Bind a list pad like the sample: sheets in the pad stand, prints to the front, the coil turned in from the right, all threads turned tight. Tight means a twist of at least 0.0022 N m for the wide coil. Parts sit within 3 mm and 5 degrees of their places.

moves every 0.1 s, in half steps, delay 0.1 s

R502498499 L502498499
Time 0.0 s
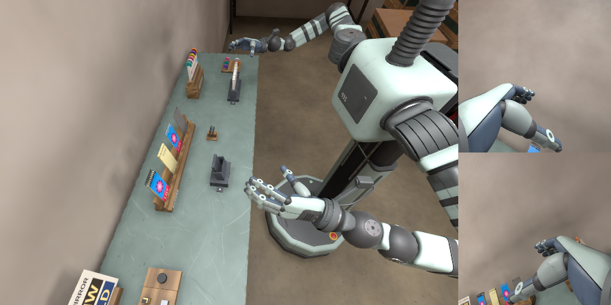C553 R511626481459498409411478540081t513490603i518589604m503590605r489590602e615606518 L520600308440501580574538555081t513510603i518411604m503411605r489410602e634620269

B502501505
B506503519
B511506537
B516509552
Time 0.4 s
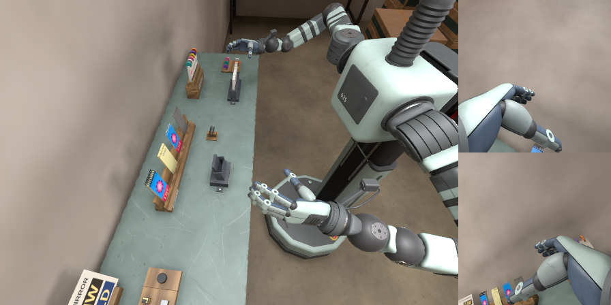C553 R505626473464498407409478535081t513490603i518589604m503590605r489590602e605606515 L523599301436501577571538559081t513510603i518411604m503411605r489410602e639620268

B519511560
B519511561
B517510555
B513508543
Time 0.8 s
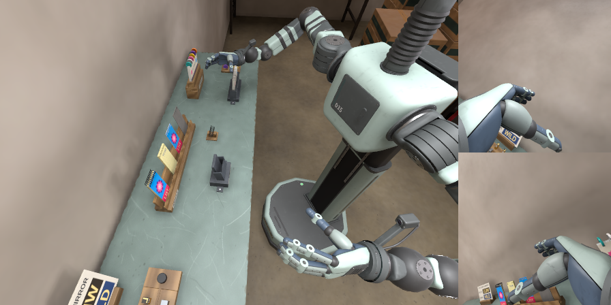C553 R485627443482499402404479518081t513490603i518589604m503590605r489590602e577606503 L533600276423501564559538571081t513510603i518411604m503411605r489410602e654620266

B508505526
hold
hold
L502498506
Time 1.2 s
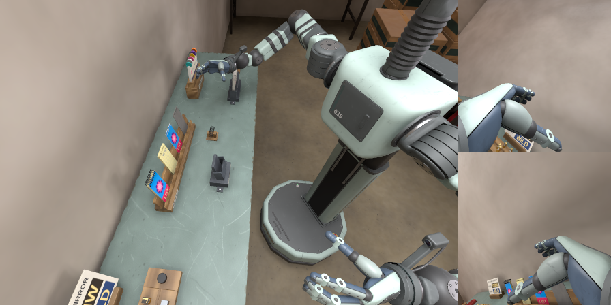C553 R482626435486498401403478514081t513490603i518589604m503590605r489590602e571606499 L538600271420500560556538574081t513510603i518411604m503411605r489410602e659621266

hold
R499500498
hold
hold
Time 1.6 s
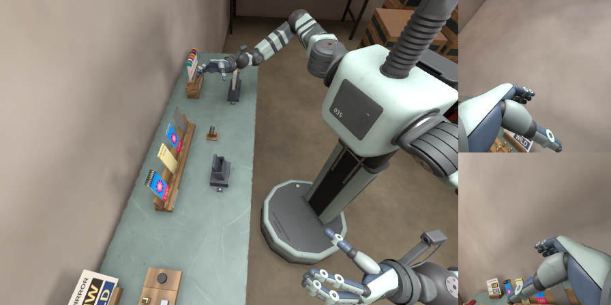C553 R482626435486498401403479514081t513490603i518589604m503590605r489590602e571606499 L537600271420501560556538574081t513510603i518411604m503411605r489410602e658620266

hold
hold
hold
Rr500496501
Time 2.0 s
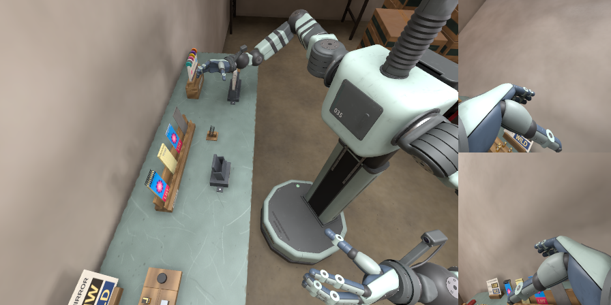C553 R482626435486498401403478514081t513490603i518589604m503590605r489590602e571606499 L537600271420501560556538574081t513510603i518411604m503411605r489410602e659620266

Ri501500500m501500500r500476499
Ri502500500r501449481
Rm502500500r502449459
Rr503470458
Rr502492471
